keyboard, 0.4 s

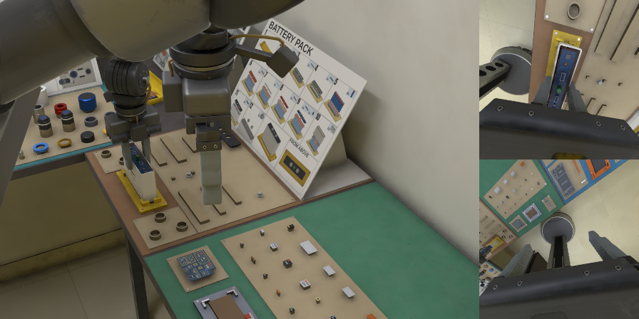R -42 411 613, 0 100 0, 10 0 -99, 110. L -239 790 1191, 0 100 0, 89 0 45, 31. Base. Camera 868, -1 55 83, 100 1 0

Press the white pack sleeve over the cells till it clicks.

L> r10 x30
